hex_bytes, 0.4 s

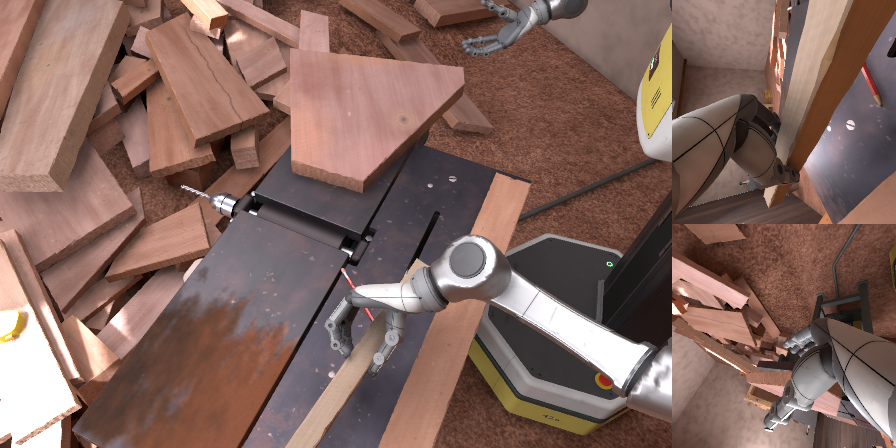R 364 831 1291, -98 -21 -4, -21 97 -12, 104, tips 9 -10 133, 25 113 135, 7 113 135, -11 113 131. L 26 787 353, -39 69 -61, 84 -1 -54, 28, tips 13 -14 134, 23 -59 130, 4 -58 125, -13 -55 121. Camera 1678, 0 79 61, 100 0 0

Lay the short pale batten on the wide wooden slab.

8028058068008008000008008008008008008008008008008008008009A23EA6349037F8910DF9800800800800800800800800800800800800
